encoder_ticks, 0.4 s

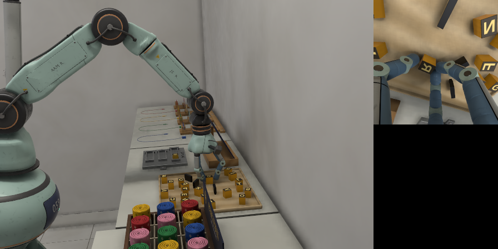R joints -6 42 90 -1 39 -168, 530 60 830, 0 0 -100, -100 9 0, 20, tips 0 -37 147, 7 4 147, -7 4 147. Torso joints 268. Base. Camera 404 -1138 1326, 6 96 -25, 99 -8 -6
1978,2524,3076,2032,2496,141,20,0,-37,147,7,4,147,-7,4,147,268,0,0,2048

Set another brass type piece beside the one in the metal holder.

1978,2524,3076,2033,2497,141,1,0,-20,145,6,3,146,-7,4,146,268,0,0,2048
